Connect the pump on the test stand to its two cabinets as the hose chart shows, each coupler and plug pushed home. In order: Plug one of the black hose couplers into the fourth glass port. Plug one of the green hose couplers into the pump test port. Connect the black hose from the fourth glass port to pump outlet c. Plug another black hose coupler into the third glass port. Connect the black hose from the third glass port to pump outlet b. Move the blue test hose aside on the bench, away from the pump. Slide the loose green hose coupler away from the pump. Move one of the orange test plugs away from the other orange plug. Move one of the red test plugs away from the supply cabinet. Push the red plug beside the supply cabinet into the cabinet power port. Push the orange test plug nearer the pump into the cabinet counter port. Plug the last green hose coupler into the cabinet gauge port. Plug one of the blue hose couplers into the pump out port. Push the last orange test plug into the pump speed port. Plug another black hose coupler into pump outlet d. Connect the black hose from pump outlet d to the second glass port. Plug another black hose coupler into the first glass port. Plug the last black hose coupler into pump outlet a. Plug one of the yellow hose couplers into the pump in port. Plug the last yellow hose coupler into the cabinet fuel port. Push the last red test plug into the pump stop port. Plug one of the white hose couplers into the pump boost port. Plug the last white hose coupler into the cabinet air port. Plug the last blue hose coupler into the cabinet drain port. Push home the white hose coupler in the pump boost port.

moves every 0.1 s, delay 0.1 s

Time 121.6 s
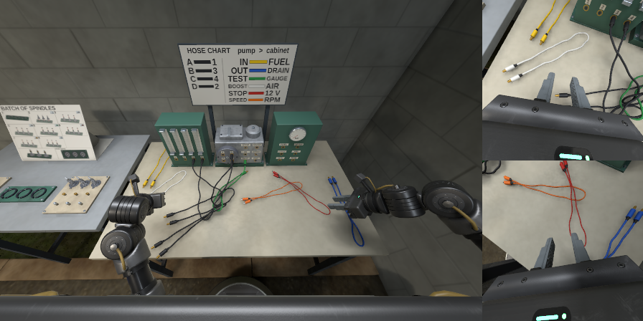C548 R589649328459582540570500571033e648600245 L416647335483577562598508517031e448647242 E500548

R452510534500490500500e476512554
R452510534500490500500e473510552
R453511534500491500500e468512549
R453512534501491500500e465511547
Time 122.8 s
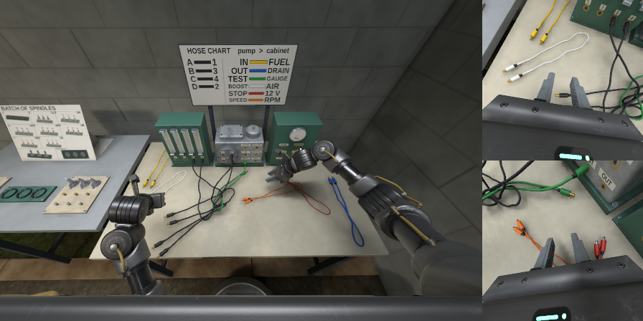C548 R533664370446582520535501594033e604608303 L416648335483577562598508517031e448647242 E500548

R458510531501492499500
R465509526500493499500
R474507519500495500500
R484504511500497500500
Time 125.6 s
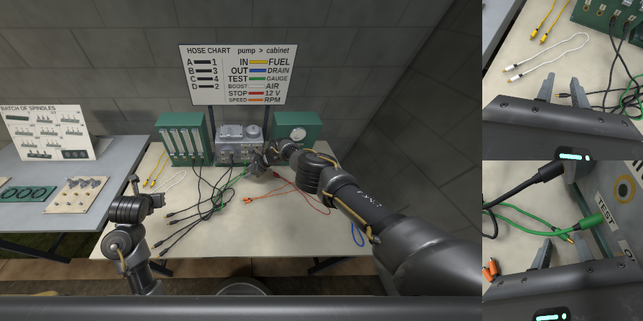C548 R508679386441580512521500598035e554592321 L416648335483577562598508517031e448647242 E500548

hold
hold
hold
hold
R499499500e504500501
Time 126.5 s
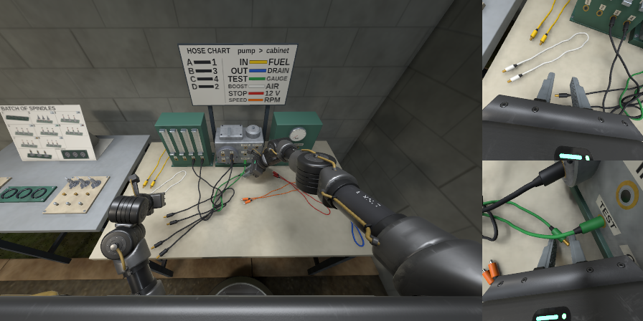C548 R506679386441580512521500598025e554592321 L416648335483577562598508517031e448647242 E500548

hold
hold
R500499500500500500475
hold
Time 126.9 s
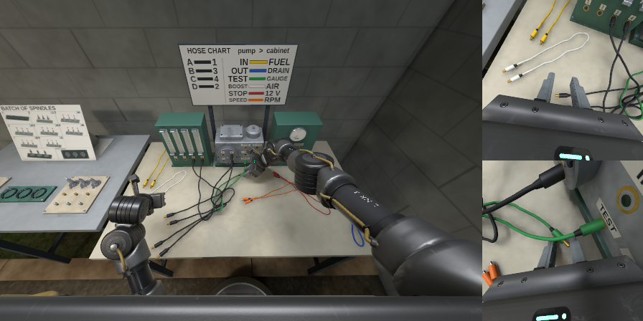C548 R506679387441580512521500598025e553592321 L416648335483577562598508517031e448647242 E500548

hold
hold
hold
hold
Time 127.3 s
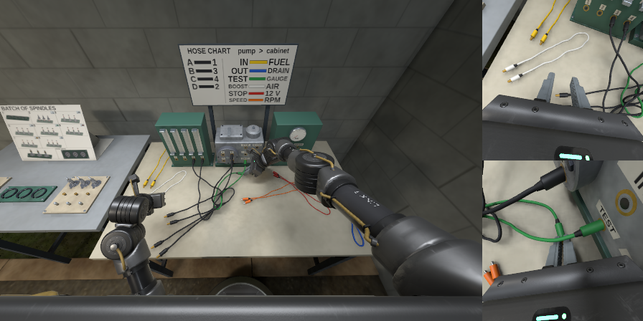C548 R506678387441580512521500598006e553592322 L416648335483577562598508517031e448647242 E500548

hold
hold
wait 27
R503502499e509502501
R507502498e519502502
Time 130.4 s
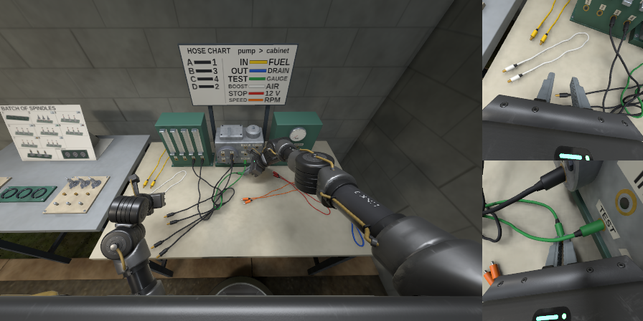C548 R506678387441580512520500598006e553592322 L416648335483577562598508517031e448647242 E500548

R514501497e531502502
R519500496e535502501
R522499495500499500500e535502500
R522498493500496500500e529500500
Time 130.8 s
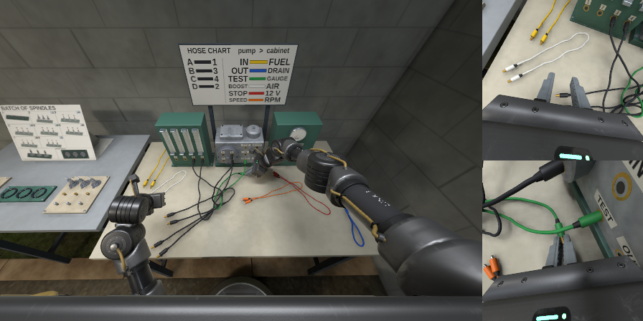C548 R510678386441580512521500598006e563593322 L416648335483577562598508517031e448647242 E500548

R523498490500492499500
R522499486500487499500
R523499484500483499500
R524499483500481498500
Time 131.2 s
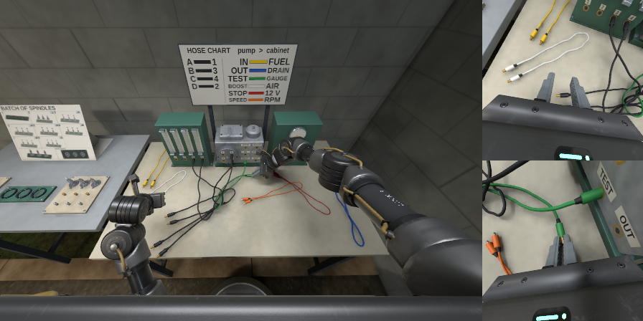C548 R519677381441580506510500599006e573592322 L416647335483577562598508517031e448647242 E500548

R524499482500480498500
R524500481500480498500
R522500483500482498500
R520501485500484498500
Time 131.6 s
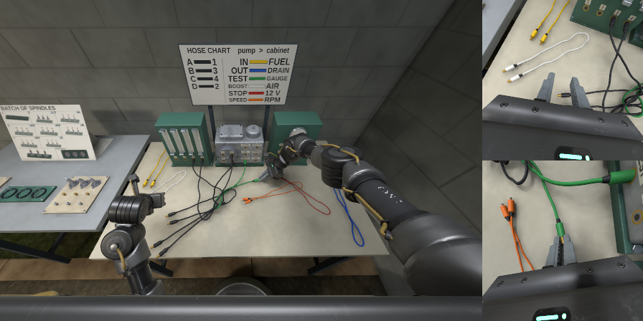C548 R529677374443582491483499599006e572588324 L416647335483577562598508517031e448647242 E500548

R514502489500488498500
R508503493500493499500
R503502497
hold
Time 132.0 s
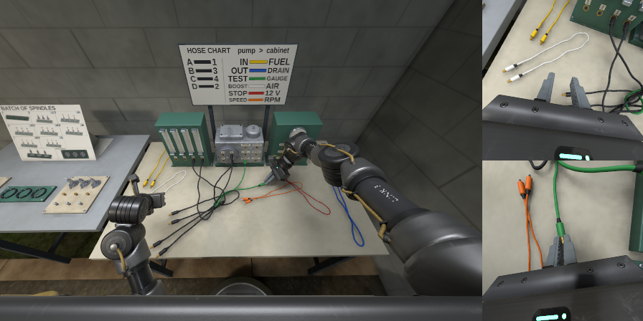C548 R534678370447583482467500594006e571587324 L416647335483577562598508517031e448647242 E500548

hold
hold
hold
R500501500500499499521
hold
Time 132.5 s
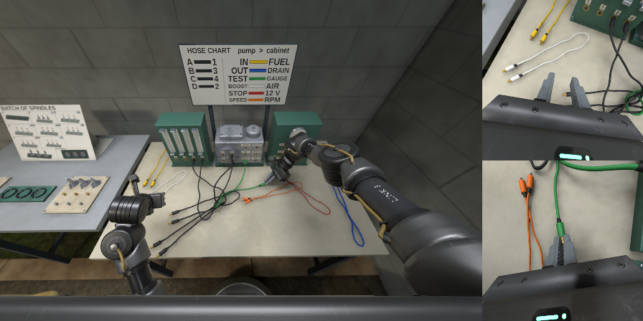C548 R535678370447583481466500594006e571587324 L416647335483577562598508517031e448647242 E500548

R500501500500500500500
hold
hold
R500496500
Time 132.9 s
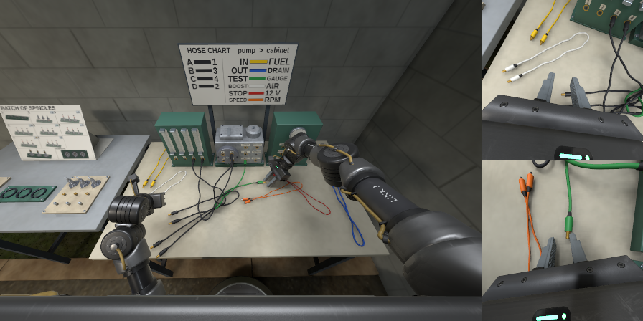C548 R535678369447583481466500594027e571587324 L416647335483577562598508517031e448647242 E500548

R501491500
R500483499
R499477496
R491478487499499500500
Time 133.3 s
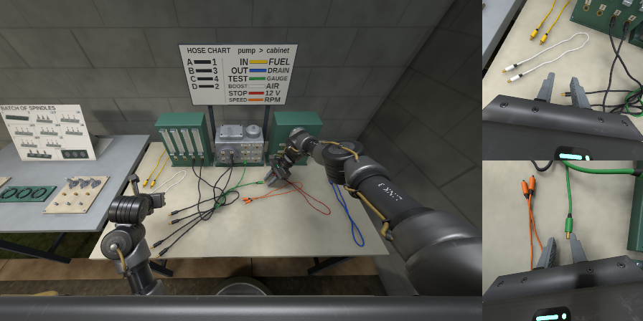C548 R535675369447583481466500594027e575585325 L416647335483577562598508517031e448647242 E500548

R480483477
R470491468
R465495463500499501500
R464497461500498501500
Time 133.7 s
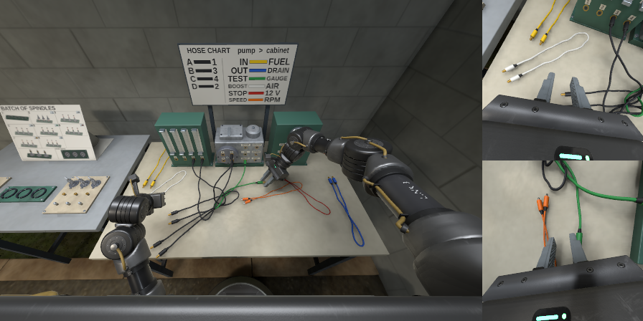C548 R528668362448583480465500594027e587582324 L416647335483577562598508517031e448647242 E500548

R465498462500498501500
R472498470499499501500
R480499479499499501500
R489500489
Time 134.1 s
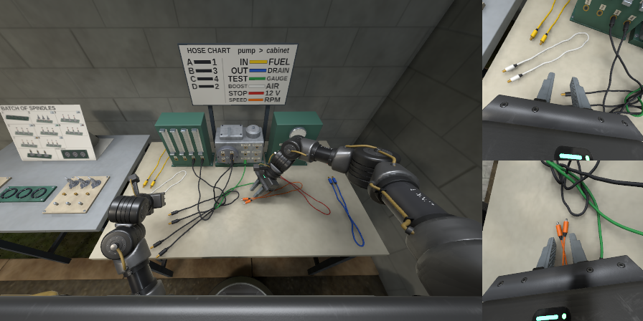C548 R514667347447582479463500593027e591587321 L416647335483577562598508517031e448647242 E500548

R495500495
hold
hold
hold
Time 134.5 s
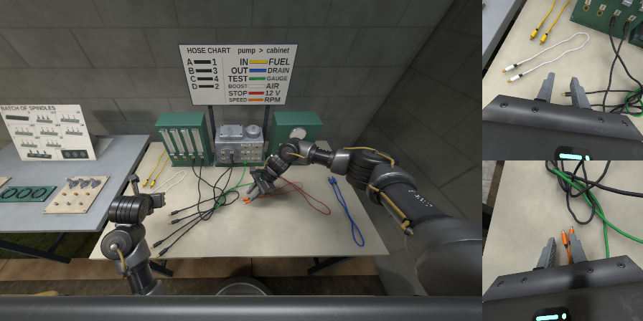C548 R511667344447582478463500593027e591588320 L416647335483577562598508517031e448647242 E500548

R498501501500502500500
R495503502500505500495
R491505503500510501500
R488507505500514501492
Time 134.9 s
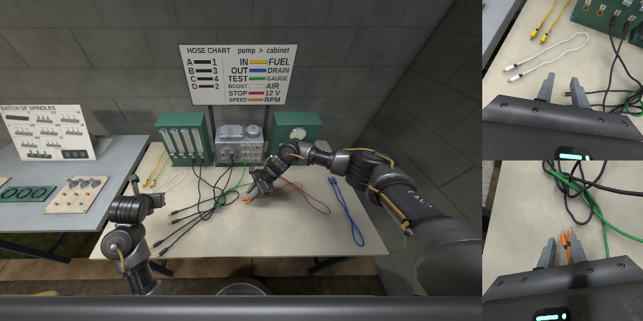C548 R510668345446582481467500594027e591589320 L416647335483577562598508517031e448647242 E500548

R487509505500516500500
R486510505500515500500
R487513503500511500500
R489515502501507500500
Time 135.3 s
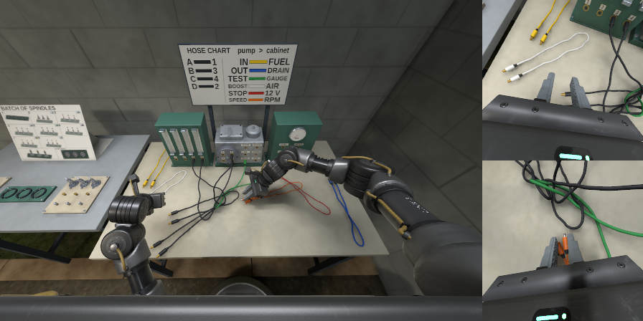C548 R505672347443582492487501599019e591595317 L416647335483577562598508517031e448647242 E500548

R494515501
R498513499
R499509500
R499506500
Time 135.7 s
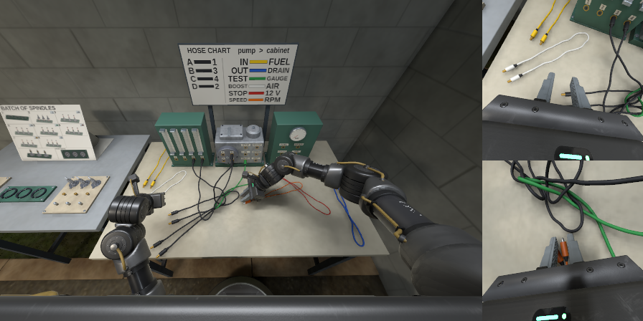C548 R503677347443582495491500600019e589599316 L416647335483577562598508517031e448647242 E500548

hold
hold
R501500500500500500481
hold
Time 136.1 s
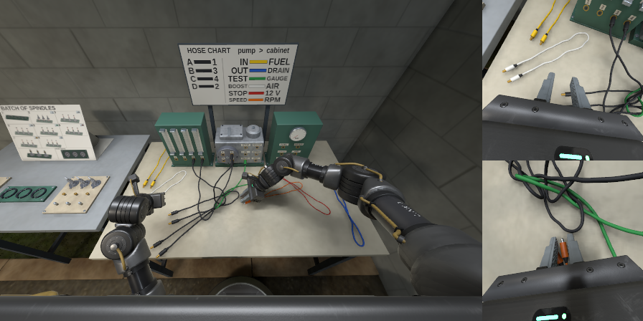C548 R502678347443582495491500600019e588600315 L416647335483577562598508517031e448647242 E500548

hold
hold
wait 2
R501496500
R503491499
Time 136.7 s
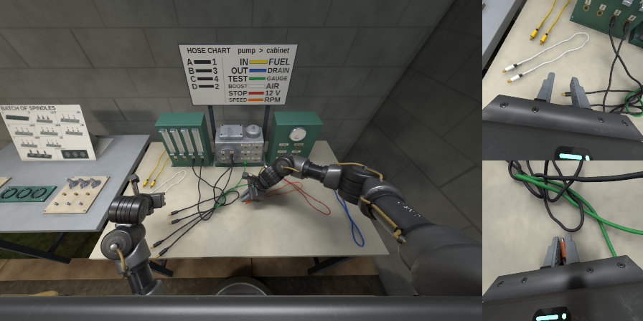C548 R503678347443582495491500600011e588600315 L416647335483577562598508517031e448647242 E500548

R507484495e513490502
R512482489500499500500
R517486476500497500500
R520494464499496500500
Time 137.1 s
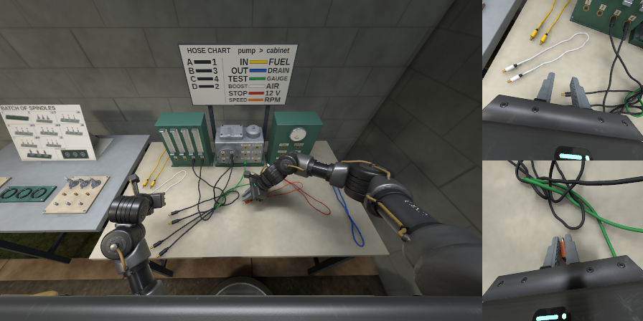C548 R505673345443582495491499600011e593597315 L416648335483577562598508517031e448647242 E500548

R521500456499495500500
R520504458500495500500
R515510466500496500500
R510514478
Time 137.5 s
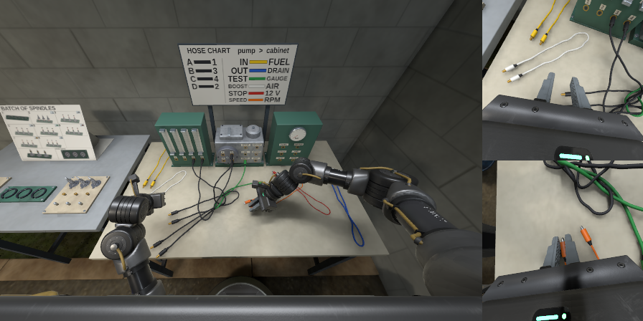C548 R513672330444582492485500599011e605598309 L416648335483577562598508517031e448647242 E500548

R505514489499499500500
R501511497
R500507500
R500503500500500500516
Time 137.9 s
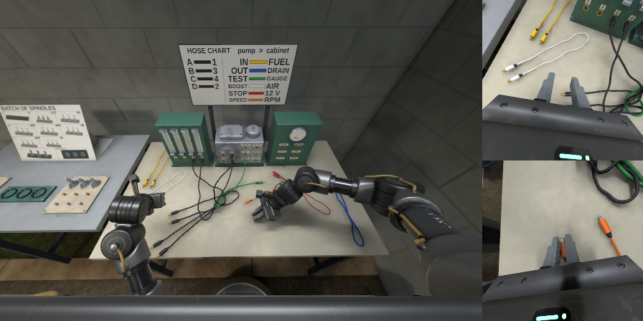C548 R516677324444582490483500598011e608601306 L416648335483577562598508517031e448647242 E500548

hold
hold
hold
R500499500
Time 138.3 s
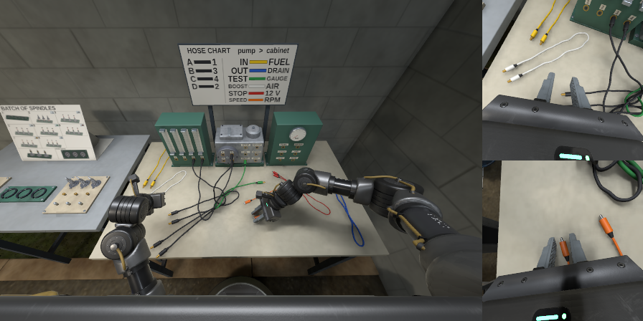C548 R516678324444582490483500598027e608602306 L416648335483577562598508517031e448647242 E500548

R500492500
R500483500
R500476500
R499475500
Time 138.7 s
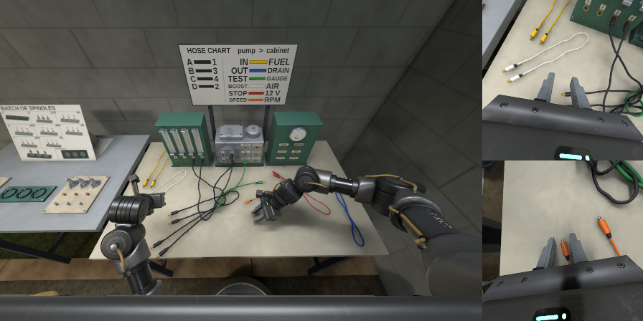C548 R516675324444582490483500598027e608600306 L416648335483577562598508517031e448647242 E500548

R500483500
hold
hold
hold
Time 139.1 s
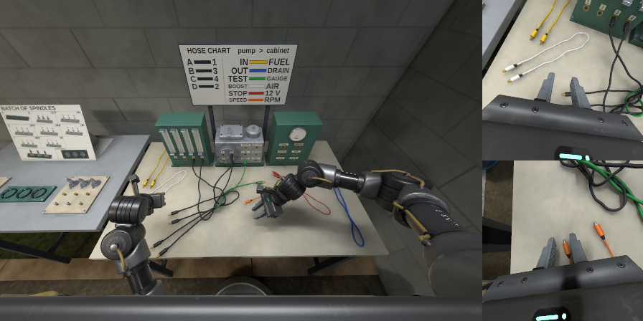C548 R516668324444582490483500598027e610597307 L416648335483577562598508517031e448647242 E500548

R502500505500502500500
R505500511500504500500
R510500521500508500500e507495499
R514499529500511500500e509494498
R519499538500515500500e510494497
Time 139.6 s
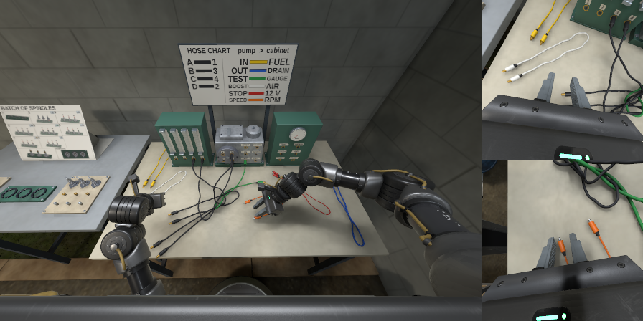C548 R518668328443582493488500599027e611596307 L416648335483577562598508517031e448647242 E500548

R522499542500517500497e509495497
R523499545500518500500
R523499546501518500500
R523499546501519500500
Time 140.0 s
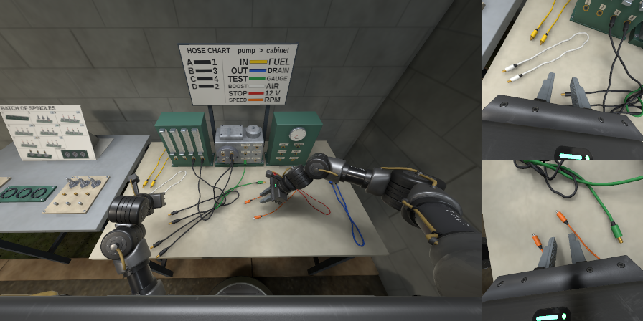C548 R526668344443582505510501599024e614594306 L416647335483577562598508517031e448647242 E500548

R523499545500519500500
R524499545500518500500
R524499545500518500500
R524499546501519500500
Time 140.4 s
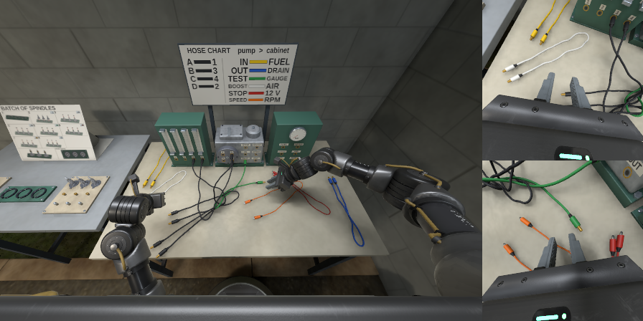C548 R535668362446582520535501594024e615593306 L416647335483577562598508517031e448647242 E500548

R523499545501518500500
R522499540500516499500
R519499535500514499497e491495508
R513500525500511500500e494496505
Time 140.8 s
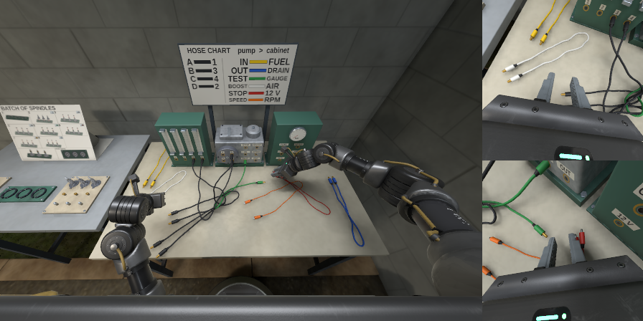C548 R545667380452582532556501583024e612593309 L416647335483577562598508517031e448647242 E500548

R508500515501507500500
R504500507
hold
hold
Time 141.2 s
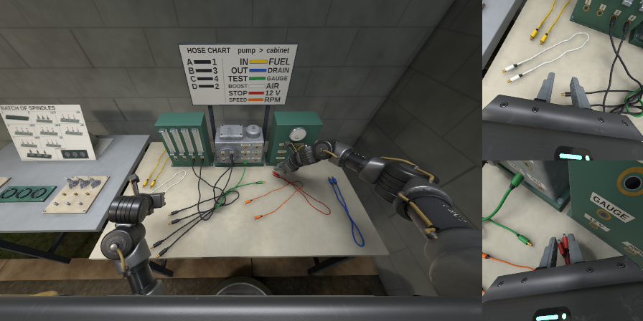C548 R549667387456582537565500576021e610592310 L416647335483577562598508517031e448647242 E500548

hold
hold
R498502502
R496505505500501500494
R492511507
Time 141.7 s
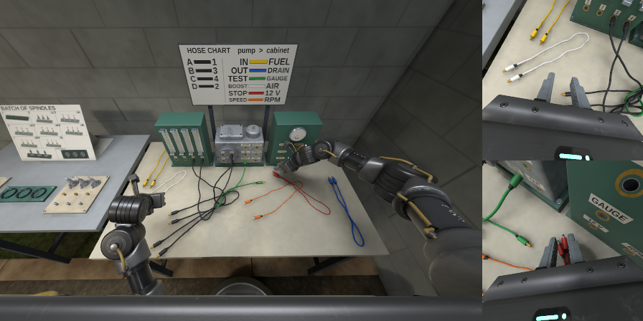C548 R549668388456582538565500576021e609592311 L416647335483577562598508517031e448647242 E500548

R491515509500500500500
R491517507
R495516505
R497514502
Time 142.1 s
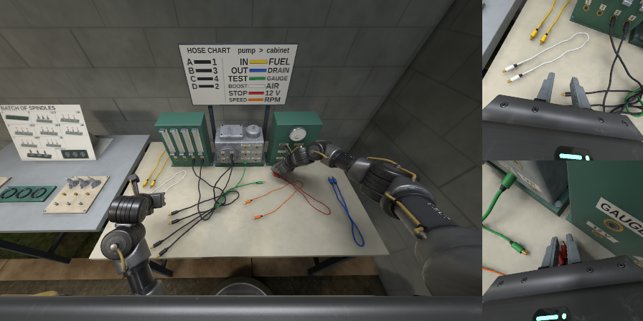C548 R546674391456582537565500576015e603594313 L416647335483577562598508517031e448647242 E500548

R499511501
R500508500
R500505500
R500503500
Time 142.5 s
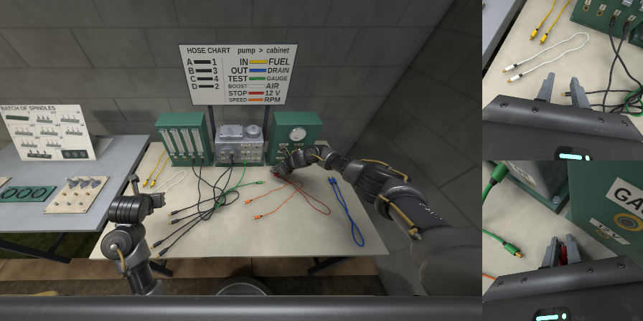C548 R545678392456582538565500576015e599597313 L416647335483577562598508517031e448647242 E500548

hold
hold
R500500500500500500485
hold
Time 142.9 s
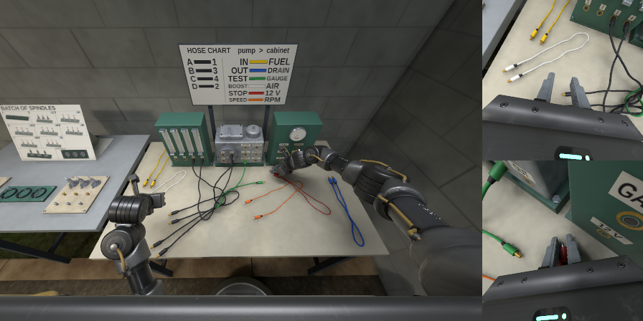C548 R545678392457582538565500576015e599597313 L416647335483577562598508517031e448647242 E500548

hold
hold
hold
hold
R501496499
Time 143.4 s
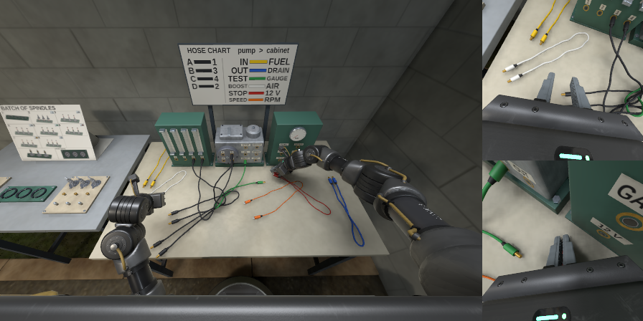C548 R545678392457582538565500576004e599597313 L416647335483577562598508517031e448647242 E500548

R502490499
R503480498
R503473497
R504468497
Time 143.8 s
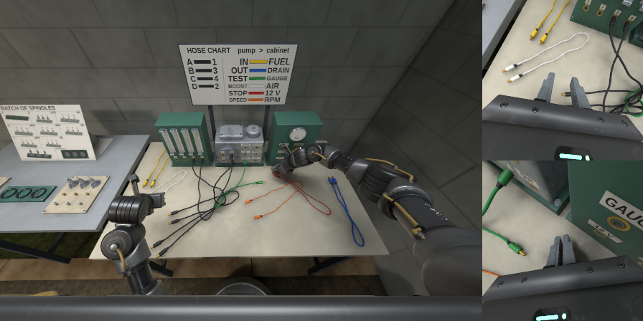C548 R546673391457582538566500576004e602595313 L416647335483577562598508517031e448647242 E500548

R504467496
R502471491499498500500
R499474486500497500500
R491483474500493500500e517492494
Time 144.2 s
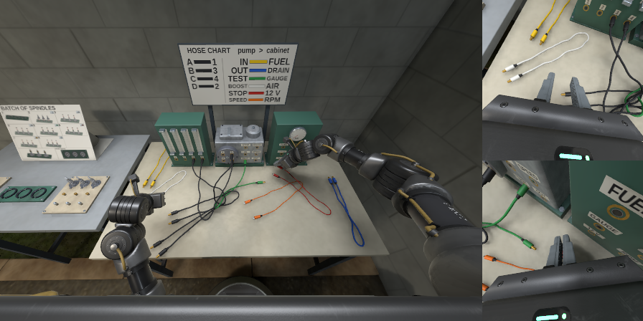C548 R547661388456582537565500576004e609590312 L416647335483577562598508517031e448647242 E500548

R485493462500490500500e517497491
R480499454499488500500
R478502451499487500500
R478503449500486500500
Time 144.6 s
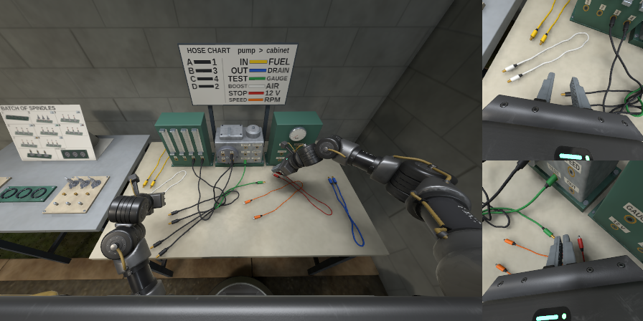C548 R541658373452582531554500584004e615589308 L416647335483577562598508517031e448647242 E500548

R478503449500486501500
R481503448499486501500
R483503447499486500500
R488503447500486500500e510502491
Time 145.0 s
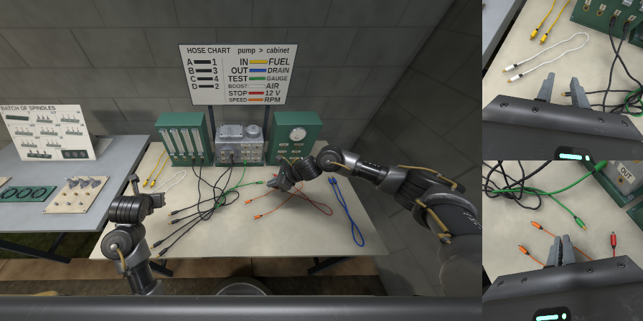C548 R532659353447582521537500593004e619592304 L416647335483577562598508517031e448647242 E500548

R492502446500486500500
R494502445500486500500
R496502445499486500500
R496503445499486500500
